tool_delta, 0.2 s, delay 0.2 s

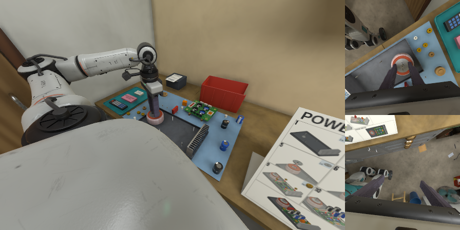R 396 223 -324, 0 100 0, 54 0 -84, 128. L -89 366 433, 0 100 0, -51 0 86, 40. Base. Head 58 42. Camera 439, 0 67 74, 100 0 0

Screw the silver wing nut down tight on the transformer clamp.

L500500500500500500460 B500500500 E499500
